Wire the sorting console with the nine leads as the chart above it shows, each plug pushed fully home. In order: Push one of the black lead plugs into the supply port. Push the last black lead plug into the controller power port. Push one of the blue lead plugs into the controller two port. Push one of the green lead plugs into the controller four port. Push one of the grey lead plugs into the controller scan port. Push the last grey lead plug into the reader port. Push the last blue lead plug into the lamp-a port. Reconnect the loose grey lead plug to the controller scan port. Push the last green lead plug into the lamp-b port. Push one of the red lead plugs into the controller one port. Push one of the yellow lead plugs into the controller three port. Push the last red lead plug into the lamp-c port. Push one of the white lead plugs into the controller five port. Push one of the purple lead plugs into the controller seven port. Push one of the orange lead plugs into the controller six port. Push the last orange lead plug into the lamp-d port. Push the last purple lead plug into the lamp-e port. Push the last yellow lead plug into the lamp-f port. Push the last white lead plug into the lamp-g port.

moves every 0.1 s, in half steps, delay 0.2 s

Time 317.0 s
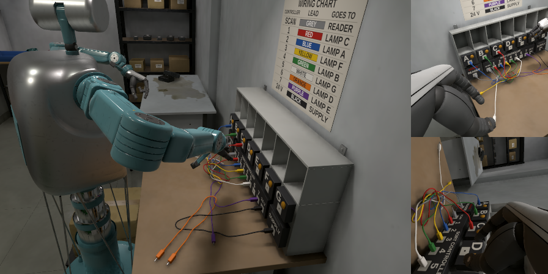C527 R524617450558575530480477595014t516526624i515568625m507543574e472555354 L424601552511586450401508492016t515475624i516432625m506457574e323557580

R504440562533502504500
R508436561535504505500e528502520 Le500500500
R513434557535510505500
R517434551534514506500
R519442544533516510500
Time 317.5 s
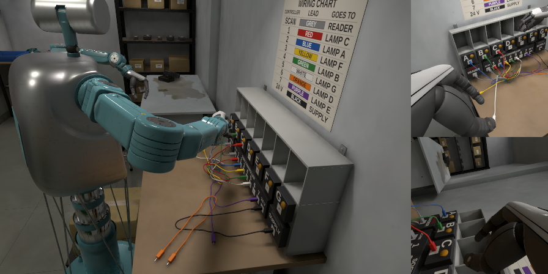C527 R526600467556565551482449584014t516526624i515568625m507543574e477559358 L424600552511586450401508492016t515475624i516432625m506457574e323558580

R526444540532520513500
R529452530528522514500
R528462522523524518500e520522521
R528472516518526523500e518524522 Le499498498
R525488513513526527500e515530520
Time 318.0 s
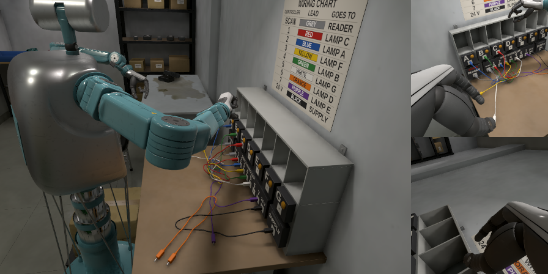C527 R531587477559557557500429571014t516526624i515568625m507543574e484561364 L424601552511586450401508492016t515475624i516432625m506457574e323557580

R521500508508526531500e515530518
R516516503503522535500e513534519
R507524502499518536500e508536518
R496534501494514538500e508532516
R484540501490510541500e508530516
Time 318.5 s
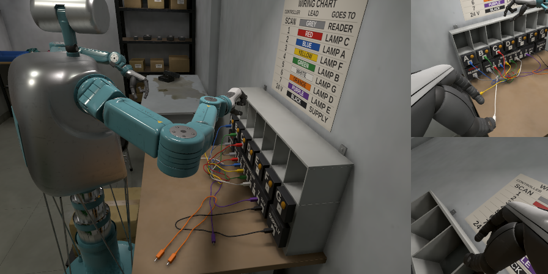C527 R537586479554568549537428559014t516526624i515568625m507543574e488568369 L424601552511586450401508492016t515475624i516432625m506457574e323556580

R469542502489504542500e505532515
R458544501487496542500e500534513
R449542500485490543500e500532513
R441536499487486542500e497532511
R432530499488482540500e497530509
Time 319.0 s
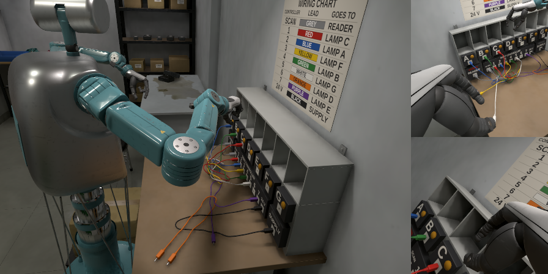C527 R531596479530587540560450562014t516526624i515568625m507543574e489577373 L424601552511586450401508492016t515475624i516432625m506457574e323556580

R428524499489478537500e497528509
R427516497492474534500e494528508
R429508494494472532500e494526506
R430502494497470528500e494524506
R436496492498472526500e494522506
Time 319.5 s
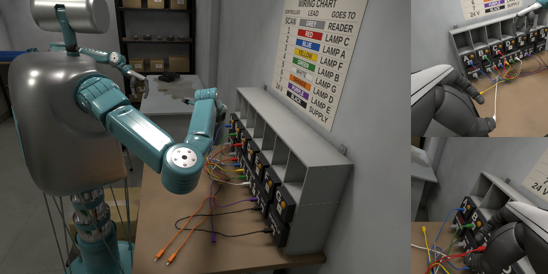C527 R510604478488594531559481579014t516526624i515568625m507543574e488585375 L424601552511586450401508492016t515475624i516432625m506457574e323556580

R442492490499474523500e493520504
R448490488503474520500e493516504
R454490488503476516500e493516504
R461490490503480514500e495514504
R470490491502484512500e497510503
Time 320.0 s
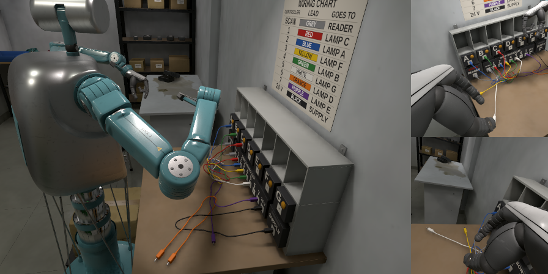C527 R494603475464590525542491590014t516526624i515568625m507543574e486590376 L424601552511586450401508492016t515475624i516432625m506457574e323556580

R477492493503488508500e497508503
R485494494502492506500
R491496499
R497500499501498502500
hold
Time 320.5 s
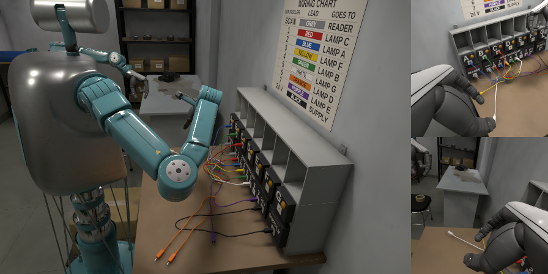C527 R486600473453585522530492595014t516526624i515568625m507543574e485593376 L424601552511586450401508492016t515475624i516432625m506457574e323556580

hold
hold
R518508490500508494500
R539516479500518487500
R561528463502528480500
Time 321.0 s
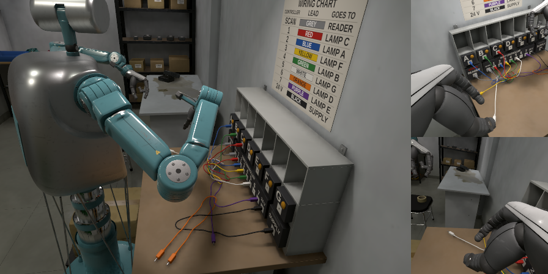C527 R486600472453585522530492595014t516526624i515568625m507543574e485593376 L424601552511586450401508492016t515475624i516432625m506457574e323556580

R575536454501534477500
R586542448497540473500
R591544444496544470500e442536477
R592548440491548467500e445540487
R589550437485550469500
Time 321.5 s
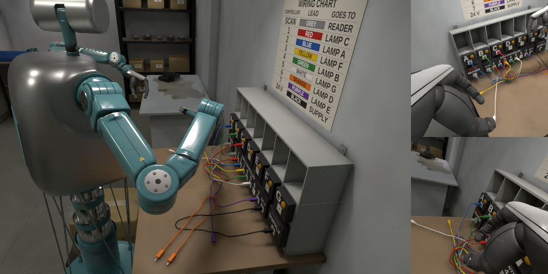C527 R503608464474591531551485585014t516526624i515568625m507543574e475594367 L424601552511586450401508492016t515475624i516432625m506457574e323556580

R584548436482552470500
R578548436478554472500
R563546437472554473500
R548544436470552478500
R531542435467552484500
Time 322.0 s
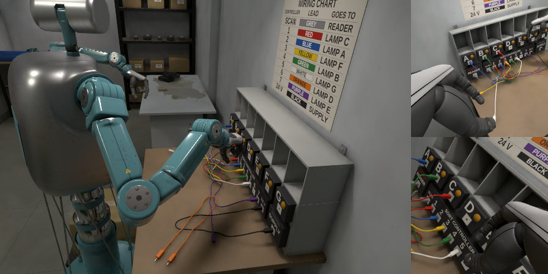C527 R527621447512597522578477558014t516526624i515568625m507543574e463602365 L424601552511586450401508492016t515475624i516432625m506457574e323556580

R516542434466554488500
R498540431464554493500
R482540428463554497500
R462540424463554504500
R442542422465552509500
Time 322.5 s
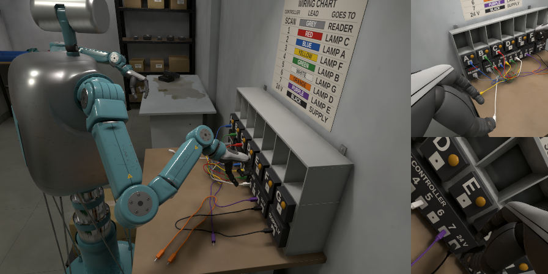C527 R534633426526594479595478520014t516526624i515568625m507543574e460610370 L424601552511586450401508492016t515475624i516432625m506457574e323556580

R427540425470548512500
R415540429475544515500
R408540432478540516500
R405538435480536517500e439520501
R402536440485532518500e407536518
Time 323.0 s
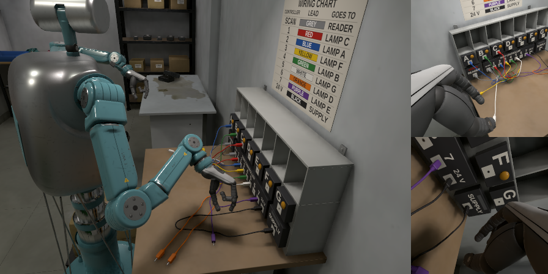C527 R516643404502586448598487483014t516526624i515568625m507543574e454615372 L424601552511586450401508492016t515475624i516432625m506457574e323556580

R399536443489528516500e387538527
R400534447490526514500e389524522
R408532451492524513500e397514526
R425532459493520511500e406512535
R444536470494514508500e422510539
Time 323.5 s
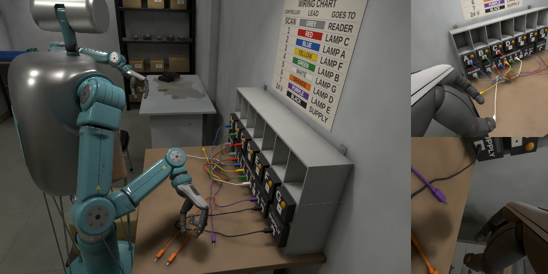C527 R490652388477578442591497459014t516526624i515568625m507543574e430621375 L424601552511586450401508492016t515475624i516432625m506457574e323556580

R468536485496508506500e453506528
R488532496e482504515
R498520501
R500508500
hold
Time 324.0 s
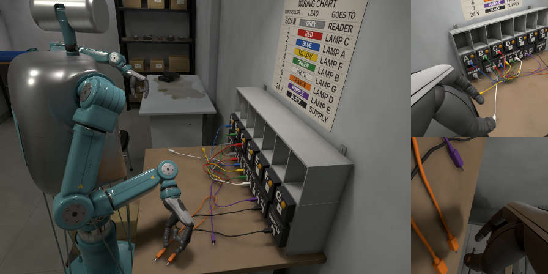C527 R479661383467574442587500451014t516526624i515568625m507543574e414623382 L424601552511586450401508492016t515475624i516432625m506457574e323556580

hold
R502520499
R502540499500498500500
R500544500
R500536500
R500520500
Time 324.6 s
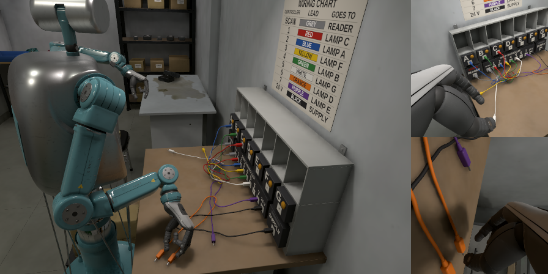C527 R480665383467574441587500451014t516526624i515568625m507543574e413624383 L424601552511586450401508492016t515475624i516432625m506457574e323556580

hold
R500500500
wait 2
Rt500504500i500495500
hold
Rt500504500i500495500
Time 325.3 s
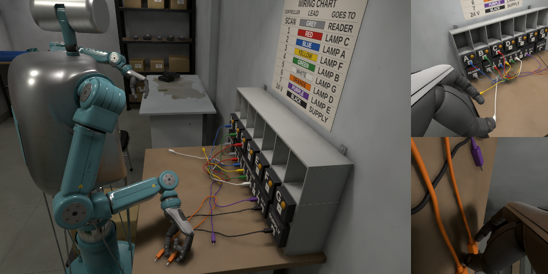C527 R480670383468574441588500452014t515526624i515567625m507543574e413624383 L424601552511586450401508492016t515475624i516432625m506457574e323556580

Rt500504500i501495500
Rt500504500i501495500
Rt500504500i501495500
Rt500504500i500495500
Rt499500500i500498500
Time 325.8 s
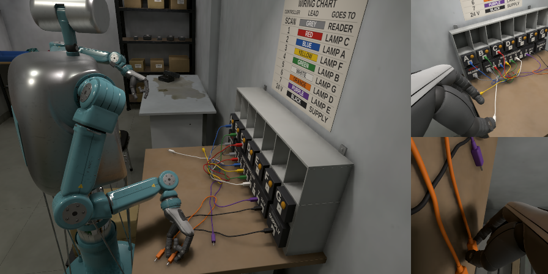C527 R480670383468574441588500452004t515532624i516560626m507543574e413624383 L424601552511586450401508492016t515475624i516432625m506457574e323556580

Rt500504498i500495498
Rt501509497i502491496m500500497
Rt501506498i501495498
Rt501506499m500500497
Rm500500497
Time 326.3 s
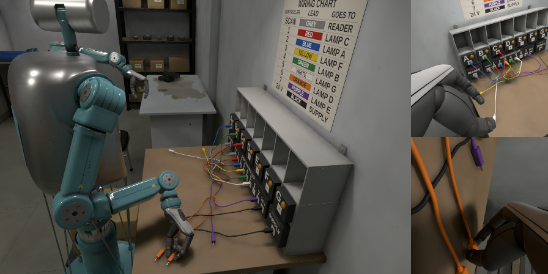C527 R480670383468574441588500452002t515533624i516557625m507544573e413624383 L424601552511586450401508492016t515475624i516432625m506457574e323556580

Rm500500497
hold
Rm500500497
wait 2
R500476500t501507498i501493498m500501498
R507450502500496500500m500501498
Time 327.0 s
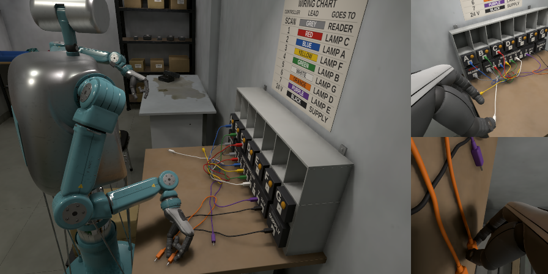C527 R480670383468574441588500452002t515534624i516558625m507544567e413624383 L424601552511586450401508492016t515475624i516432625m506457574e323556580

R535434510500486500500t501508498m500501498e522504497
R566430520500476500500m500500498e542516511
R594436528500468500500e557524525
R608444534500462500500e573518516
R611452541499454498500i501492497e581506496
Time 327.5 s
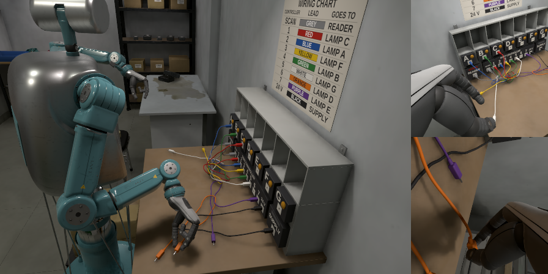C527 R487657385473574439592500460002t515534624i516558625m507545564e417625383 L424601552511586450401508492016t515475624i516432625m506457574e323556580

R608458546499446498500t501510497i502490497m500500499
R600466553500440500500t501511496i502488496
R590470561500436500500t501513495i502487495
R573478562500434500500t501515495i502485494
R559484563502432499500t502516495i503484494
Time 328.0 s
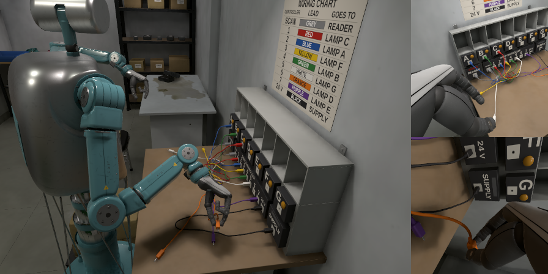C527 R516645396502574433600500503001t515534624i517557625m507545563e437626383 L424601552511586450401508492016t515475624i516432625m506457574e323556580

R542492562502432499500e521462449
R530496564502432499500
R519504563502432499500
R511508564502432499500
R504514564503432501500
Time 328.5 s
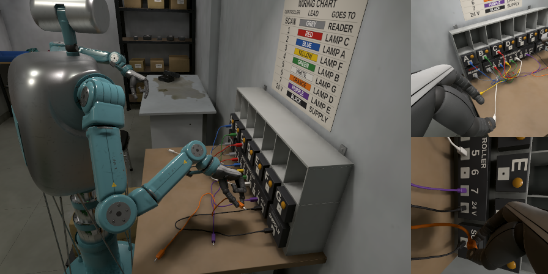C527 R532641413540574445581500559001t515535624i518557626m507545563e446618373 L424601552511586450401508492016t515475624i516432625m506457574e323556580

R498518564501432502500
R494524565501432502500
R493528568503432501500
R492534566503436501500t504516494
R494540563501440502500
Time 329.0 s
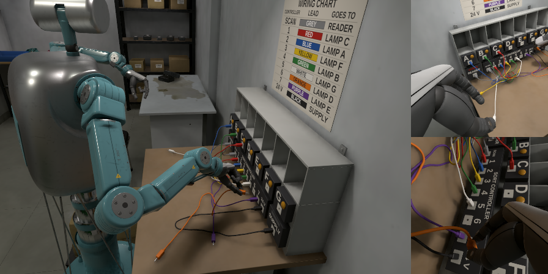C527 R534644431564574478532501595001t515535624i518557626m507545563e454604361 L424601552511586450401508492016t515475624i516432625m506457574e323556580

R510546549501454502500
R527546531501470502500
R532540515501486502500
R529528505
R515516501t504513496i500486495
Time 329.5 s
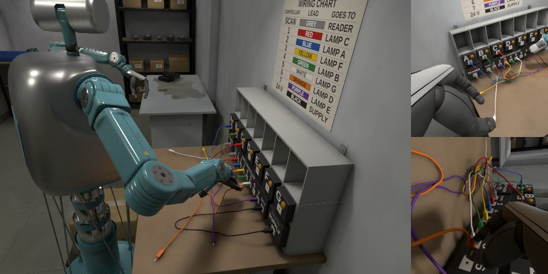C527 R536654447567574508487501599001t515535624i518557626m507545563e474588363 L424601552511586450401508492016t515475624i516432625m506457574e323556580

Rt503508498i499491497
Rt503506498i499493497
hold
hold
Rt501507498i501493498
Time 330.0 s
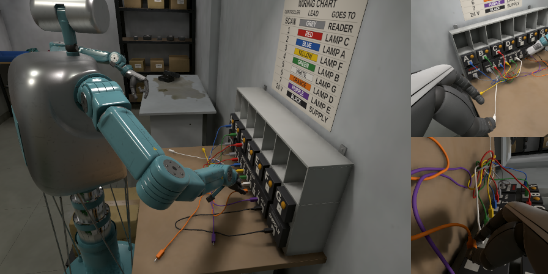C527 R540658448567574510485500599002t517534624i516558626m507545563e478588366 L424601552511586450401508492016t515475624i516432625m506457574e323556580

R500502500500498500500
R503504503500494500500
R507504502500492500500
R508504504503490501500
R509504497500492500500
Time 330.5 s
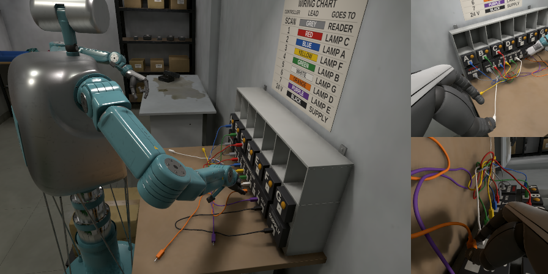C527 R540658448566574511483500599002t517534624i516558625m507545563e480587367 L424601552511586450401508492016t515475624i516432625m506457574e323556580

R515500493499496498500e528464514
R511502496t499507498e523470513
R511500501e523476513
R507502502e521480512
Re513488508
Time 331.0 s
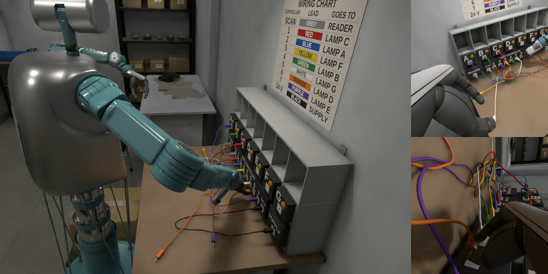C527 R544658448566573515478500598002t517534624i516558625m507545563e487578370 L424601552511586450401508492016t515475624i516432625m506457574e323556580

Rt500509498i501491497
Rt500510497i502489496
R503500501t500512496i502488495
Rt500514496i502486495
R503500501t501523491i504478490m500500501
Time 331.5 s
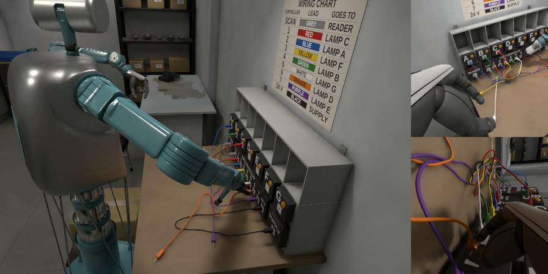C527 R544659448566574515478500598001t517534624i516557625m507545563e489576372 L424601552511586450401508492016t515475624i516432625m506457574e323556580

R505500503t503533484i507469483
R509500503i507468482
R514500504500500500500i506467482e513490513
R518500503m500500499e518486517
R520498502
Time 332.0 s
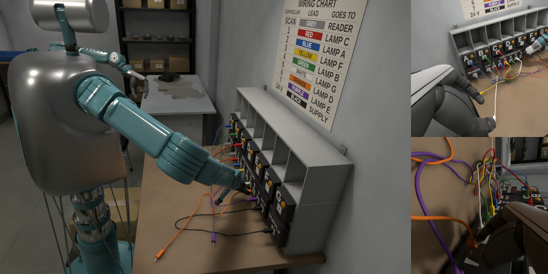C527 R545659448566574515478500598000t517536624i516557625m507545563e489575372 L424601552511586450401508492016t515475624i516432625m506457574e323556580

R523498501
R526500502
R524500503
hold
hold
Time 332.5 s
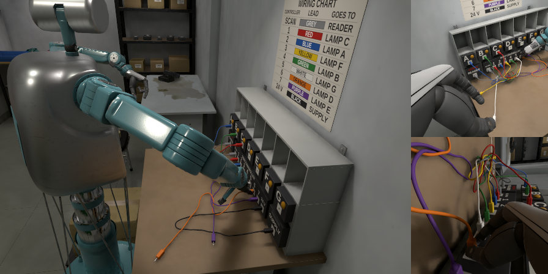C527 R548658448565574515478500597000t519537623i517557625m507545563e493572376 L423601552511586450401508492016t515475624i516432625m506457574e323556580

hold
R507502502t500517494i503482493
R501502502t499500500i500499500
R500502500t500499500i499501500
R500502500t499499500i498501500
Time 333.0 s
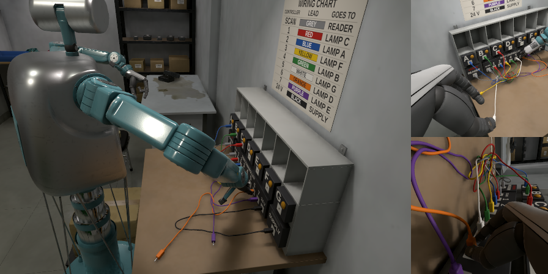C527 R548658448565574515478500598000t520537623i517558625m507545563e493572376 L423601552511586450401508492016t515475624i516432625m506457574e323556580

R494496500t500499499i499501499
R485488501t500498499i500502499
R479484501501500502500t498493500i499507499m500499504e477512476 Le500498500
R479484501t497492501e472518473 Le500496500
R480484503499500498500t497495501m499499509e472522472
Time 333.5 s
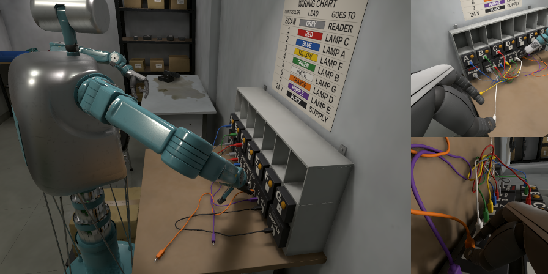C527 R547657448566574515478500598004t519533623i516561625m507545563e491573373 L424601552511586450401508492016t515475624i516432625m506457574e323556580

R477478514e472524480 Le500506500
R473476521501498496500t498500500
R475478527m500500502
R478486554502498493500m500500502
R480498591503496489500
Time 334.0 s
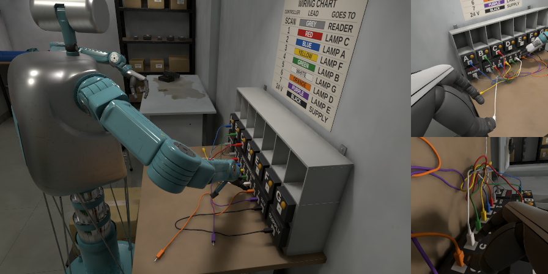C527 R540652450566573515477500597013t516527624i515567625m506543572e484578367 L424601552511586450401508492016t515475624i516432625m506457574e323556580

R483504615504494486500m500501502
R486504623504492486500
R490508617
R501512609501498496500
R511518589
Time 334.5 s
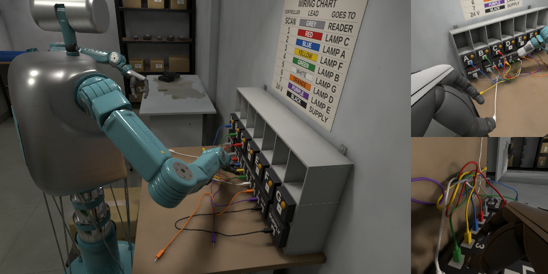C527 R535651474572566520473500596013t515527624i515568625m506543574e482598378 L424601552511586450401508492016t515475624i516432625m506457574e323556580

R515528565
R518532536
R518528515
R511520503
hold
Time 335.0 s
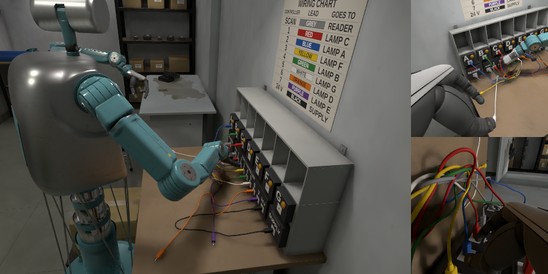C527 R537656494573565520473501596014t515527624i515568625m506544574e484609397 L424601552511586450401508492016t515475624i516432625m506457574e323556580

hold
R500500500
hold
Rt500503500i500498500
Rt500504500i500497500
hold
Rt500503500i500497500
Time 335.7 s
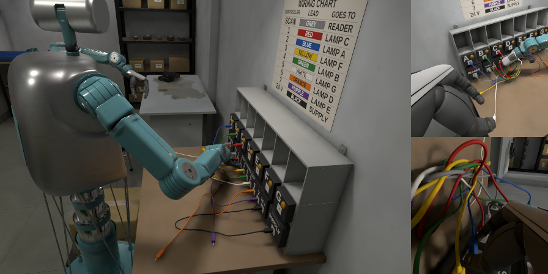C527 R539659495573565521472500596013t515527624i515567625m506544574e485609398 L424601552511586450401508492016t515475624i516432625m506457574e323556580

Rt500503500i500497500
Rt500503500
Rt500503500i500497500
Rt500499500i500497500
Ri500497500
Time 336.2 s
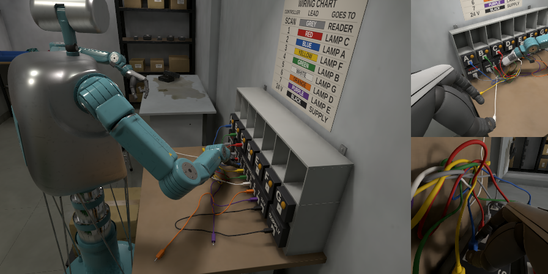C527 R539659495573565521472500596006t515532624i516563625m506544574e485609398 L424601552511586450401508492016t515475624i516432625m506457574e323556580

Ri500497500
Rt500499500i500497500
Ri500496500
Rt500502500i500498500
Rt501516495i502486494m500500498
Rt502525491i504478490m500500497
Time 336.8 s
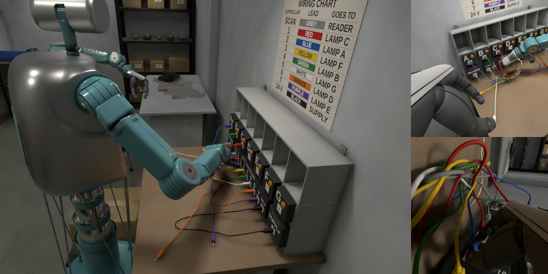C527 R539659495573565521472500596005t515531624i516559625m506544574e485609398 L424601552511586450401508492016t515475624i516432625m506457574e323556580

Rt502520493i504481492m500500497
R500500500t502520493m500500497
Rt502520492i501480491m500500497
Rt502523491i498477489m500500497
Rt503526489i500473486m500500497
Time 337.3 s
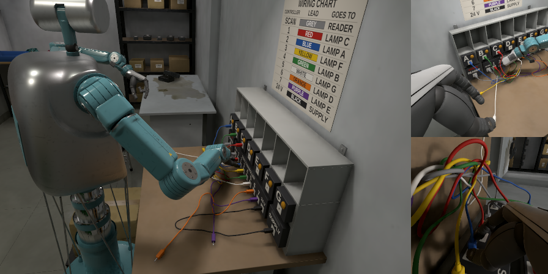C527 R540659495573565521473500596000t516535623i521557625m506544571e485609398 L424601552511586450401508492016t515475624i516432625m506457574e323556580

R503500501t505528488i506472486m500500497
R506500500t505531486i505469483m500500497
R508498499t506533485i506467482m500500497
R515498499t506533484m500500497
R518498498
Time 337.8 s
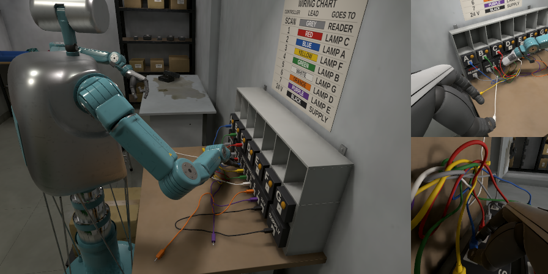C527 R539659495573565521472500596000t514536623i516557625m506544566e485609398 L424601552511586450401508492016t515475624i516432625m506457574e323556580

R520498497t505533484i507466481m500501498
R520498497
R520498497
hold
hold
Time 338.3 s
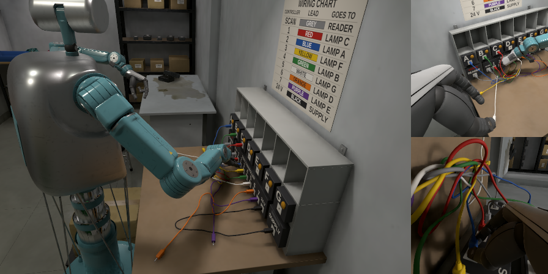C527 R540659494573565521472500596000t515537623i516557625m506545563e486608398 L423601552511586450401508492016t515475624i516432625m506457574e323556580

R510500499t504531486i507467482
R503500501t502519492i504478490m500499503
R503502501t501501499i501498498m500499504
R502498499t500491501i499509500m500499510
R492480494t500490501i499510500m500499509
R478462484t500489501i499510500m500500508
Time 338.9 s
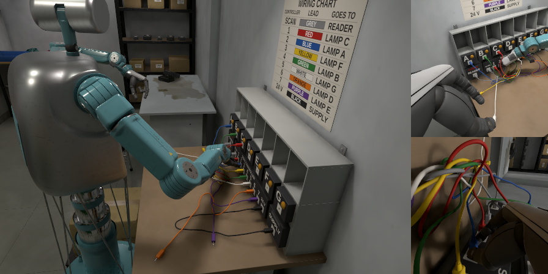C527 R540659494573565521472500596001t515535623i516558625m506544565e485609398 L424601552511586450401508492016t515475624i516432625m506457574e323556580

R469458451t500495500i499504500m500501505
R472458417500502500500t500499500i500501500
R479460398501512502500i500499500m500500501
R487460399501526502500m500499499
R496464419501544502500m500499498e449512454
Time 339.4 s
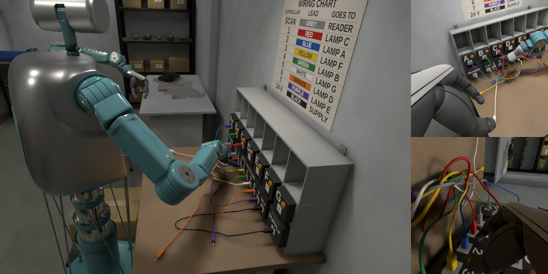C527 R535651485573565520473501596016t515525624i515569625m506544576e483604386 L424601552511586450401508492016t515475624i516432625m506457574e323556580

R507466439501558502500e449544492
R511468446501566504500e453558518
R510470448501568504500e462558532
R506476448501568504500
R504480448501568504500
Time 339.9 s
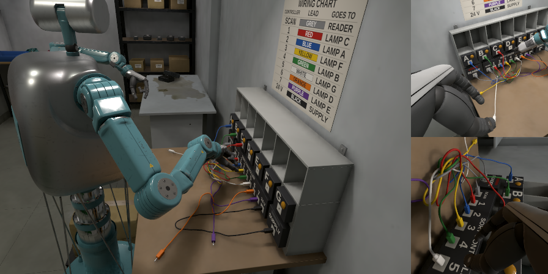C527 R534642465575566496506499600014t515526624i515568625m507543575e472608376 L424601552511586450401508492016t515475624i516432625m506457574e323556580

R497486446501568502500
R490490444501568502500
R483494442503568503500
R475500439503566503500
R465508432501566502500
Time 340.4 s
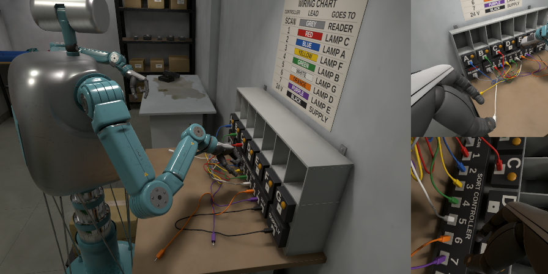C527 R534636448555569453566499575014t515526624i515568625m507543575e465620388 L424601552511586450401508492016t515475624i516432625m506457574e323556580

R455514427501566502500
R440522421503566501500e447530524
R426530417504566501500e411542536
R415538416503560501500e380544546
R410542418501552502500e383528528
